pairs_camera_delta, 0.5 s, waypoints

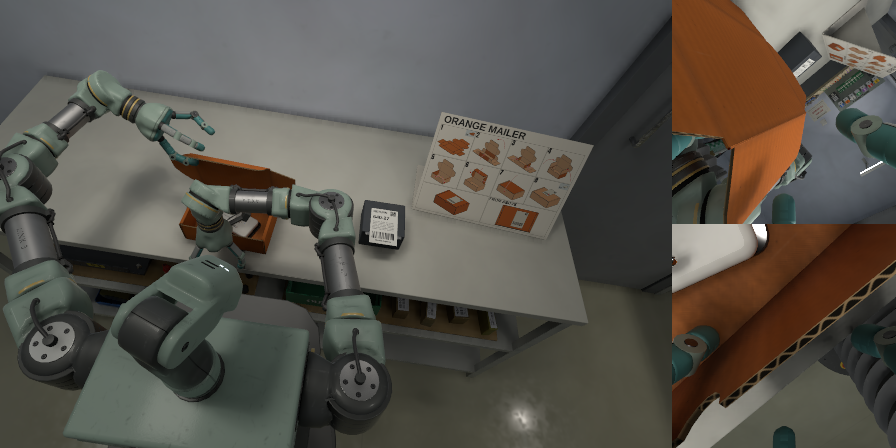R -310 87 1027, -9 59 80, 14 80 -58, 99, tips 0 -56 147, 50 29 147, -50 29 147. L -335 -194 947, 84 45 32, 31 -86 40, 81, tips 0 47 146, 44 -26 146, -41 -24 146. Base. Camera 1754, 9 -54 -84

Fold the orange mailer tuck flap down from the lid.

R: position x=+1 y=+6 z=+4 rotation rx=-1.7 ry=+0.3 rz=+0.0 grip=-2 thumb thumb_x=+0 thumb_y=+3 thumb_z=+0 index index_x=+0 index_y=+0 index_z=+0 middle middle_x=-1 middle_y=+0 middle_z=+0 | L: position x=-1 y=+6 z=+6 rotation rx=+6.2 ry=-3.0 rz=+3.7 grip=-17 thumb thumb_x=+0 thumb_y=-9 thumb_z=+0 index index_x=-8 index_y=+5 index_z=+0 middle middle_x=+7 middle_y=+4 middle_z=+0 | base forward=+0 left=+0 turn_left=+0.0
